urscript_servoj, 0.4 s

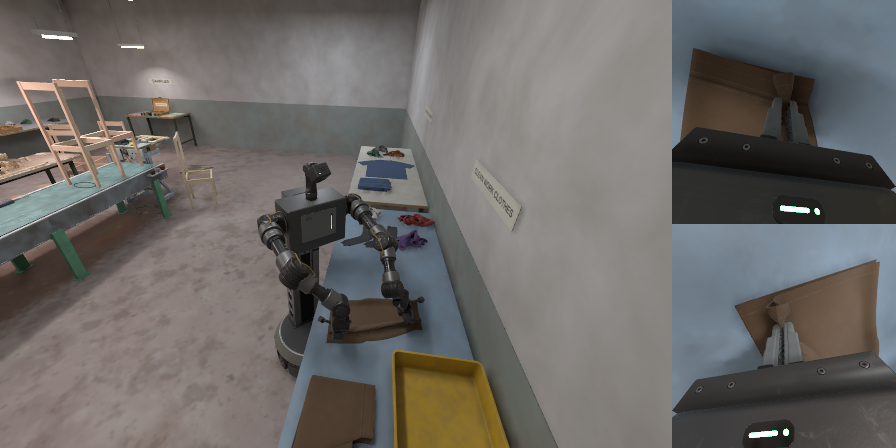R joints 90 9 -129 66 -54 42 -81, 523 -126 39, -42 21 -88, -70 55 46, 4. L joints 86 -5 -140 41 -71 12 15, 661 242 41, 9 46 -88, 81 -55 -20, 9. Torso joints 760. Base. Camera 1278 -638 1180, -72 47 -50, 54 84 2
servoj([1.5674, 0.1530, -2.2502, 1.1530, -0.9457, 0.7388, -1.4171]) # right
rq_move(246) # right
servoj([1.5017, -0.0951, -2.4397, 0.7069, -1.2395, 0.2097, 0.2567]) # left
rq_move(235) # left
set_torso([0.760])
set_base([0.000, 0.000, 0.0000])

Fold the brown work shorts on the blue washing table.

servoj([1.5636, 0.1501, -2.2540, 1.1458, -0.9438, 0.7386, -1.4201]) # right
rq_move(252) # right
servoj([1.4806, -0.0901, -2.3787, 0.6650, -1.2735, 0.1608, 0.2101]) # left
rq_move(237) # left
set_base([0.000, 0.000, -0.0001])
